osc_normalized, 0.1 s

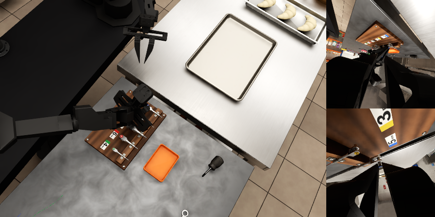R 458 57 60, 21 75 -63, -95 31 6, 7. L 364 169 127, 36 -76 -55, 90 43 0, 15. Camera 610 -326 909, -11 43 -90, 86 49 13

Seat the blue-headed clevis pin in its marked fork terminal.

[0.001, 0.002, -0.006, 0.003, -0.005, -0.003, 0.82, 0.000, 0.000, 0.000, 0.000, 0.000, 0.000, 0.56]
